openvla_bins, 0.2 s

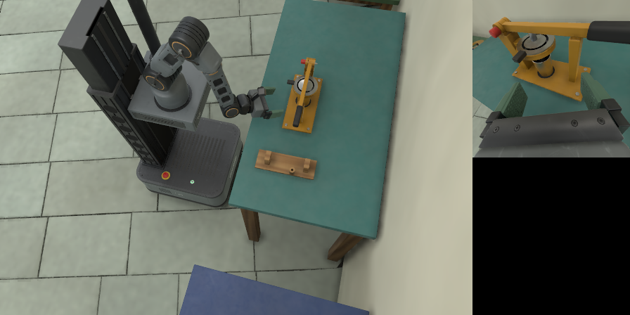R 150 -214 1497, 93 -12 34, 26 88 -39, 94. Base. Camera 1416, -9 -39 -92

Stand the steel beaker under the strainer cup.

done
